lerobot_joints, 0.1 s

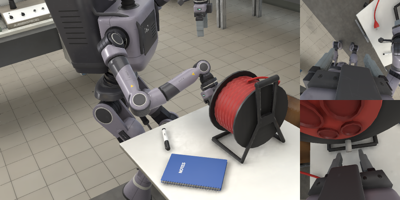R joints 41 40 -43 103 21 -96 80, 534 -327 825, 49 -35 -80, -67 -74 -9, 53. L joints 119 2 -91 75 -62 97 -105, 403 -28 1072, 0 0 -100, 0 -100 0, 94. Torso joints 310. Camera 696 -1616 1681, -30 81 -51, 95 28 -12
{"right_j1.pos": 41.3, "right_j2.pos": 40.5, "right_j3.pos": -43.3, "right_j4.pos": 103.5, "right_j5.pos": 20.7, "right_j6.pos": -96.1, "right_j7.pos": 79.6, "right_grip.pos": 56, "left_j1.pos": 119.0, "left_j2.pos": 2.1, "left_j3.pos": -90.8, "left_j4.pos": 75.2, "left_j5.pos": -61.9, "left_j6.pos": 97.4, "left_j7.pos": -105.2, "left_grip.pos": 100, "t1.pos": 309.8}

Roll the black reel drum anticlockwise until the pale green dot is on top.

{"right_j1.pos": 41.6, "right_j2.pos": 39.6, "right_j3.pos": -44.1, "right_j4.pos": 98.7, "right_j5.pos": 17.2, "right_j6.pos": -93.7, "right_j7.pos": 80.5, "right_grip.pos": 50, "left_j1.pos": 119.0, "left_j2.pos": 2.1, "left_j3.pos": -90.8, "left_j4.pos": 75.2, "left_j5.pos": -61.9, "left_j6.pos": 97.4, "left_j7.pos": -105.2, "left_grip.pos": 100, "t1.pos": 309.8}
